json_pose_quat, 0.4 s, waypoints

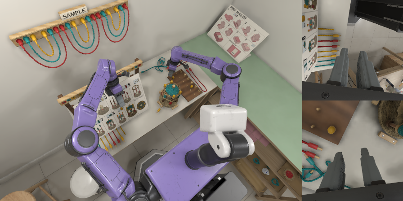R 559 -395 131, 0 0 -100, -60 80 0, 30. L 470 68 312, -50 1 -87, -87 2 50, 19. Base. Camera 122 215 1096, 31 -33 -89, -59 -80 9
{"right": {"position": [0.559, -0.395, 0.131], "rotation": [0.000, 0.317, -0.948, 0.000], "gripper": 0.030}, "left": {"position": [0.470, 0.068, 0.312], "rotation": [0.179, 0.675, -0.691, -0.185], "gripper": 0.019}, "base": [0.000, 0.000, 0.000]}

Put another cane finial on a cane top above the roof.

{"right": {"position": [0.563, -0.441, 0.081], "rotation": [0.001, 0.552, -0.834, -0.002]}, "base": [0.000, 0.000, 0.001]}
